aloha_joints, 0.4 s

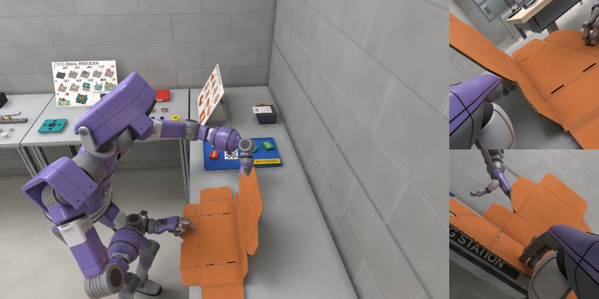R joints 63 26 -112 117 -55 -84 98, 345 57 -10, 62 24 -75, 70 27 66, 58, tips 15 10 124, 24 83 125, 6 85 126, -10 40 66. L joints 71 53 -41 73 104 -73 -71, 536 285 60, 4 -13 -99, -29 95 -14, 96, tips 15 36 106, 20 -130 107, 4 -130 108, -13 -131 105. Torso joints 418. Base. Camera 756 -667 1093, -24 74 -62, 95 31 0
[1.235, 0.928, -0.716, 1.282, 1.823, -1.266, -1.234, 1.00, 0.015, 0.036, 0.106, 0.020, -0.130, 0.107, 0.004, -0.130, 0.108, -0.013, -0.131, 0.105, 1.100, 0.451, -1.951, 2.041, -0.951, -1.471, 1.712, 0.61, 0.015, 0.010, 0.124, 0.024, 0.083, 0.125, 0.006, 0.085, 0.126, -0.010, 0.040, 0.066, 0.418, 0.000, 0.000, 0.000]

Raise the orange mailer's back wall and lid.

[1.196, 0.957, -0.759, 1.472, 1.736, -1.242, -1.124, 1.00, 0.015, 0.037, 0.106, 0.021, -0.130, 0.107, 0.004, -0.131, 0.108, -0.013, -0.131, 0.105, 1.101, 0.452, -1.948, 2.036, -0.923, -1.461, 1.709, 0.45, 0.015, 0.010, 0.124, 0.024, 0.079, 0.125, 0.006, 0.074, 0.125, -0.010, 0.040, 0.067, 0.418, 0.000, 0.000, 0.000]
